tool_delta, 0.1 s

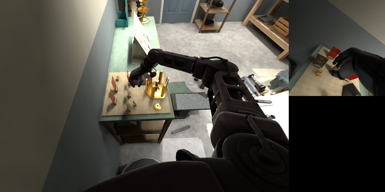R -45 511 416, 0 99 -14, -100 1 10, 15, tips 13 25 104, 20 53 105, 5 53 105, -9 34 55, -18 33 50. Base. Head -18 56. Camera 718, 0 83 56, 100 0 0

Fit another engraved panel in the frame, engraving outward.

R525535526502515491501t499499500i500501501m500500500r500500499l500500500 B500500500 E501500
